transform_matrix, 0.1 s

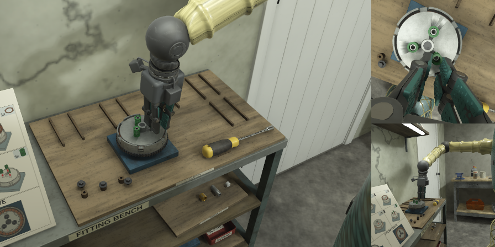R 688 -44 124, 13 0 -99, -1 -100 0, 15. Base. Camera 105 406 747, 56 -52 -65, -64 -77 6
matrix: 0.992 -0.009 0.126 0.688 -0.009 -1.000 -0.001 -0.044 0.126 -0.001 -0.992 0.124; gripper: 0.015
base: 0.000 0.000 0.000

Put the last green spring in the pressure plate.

matrix: 0.992 -0.009 0.127 0.688 -0.009 -1.000 0.000 -0.044 0.127 -0.001 -0.992 0.115; gripper: 0.012
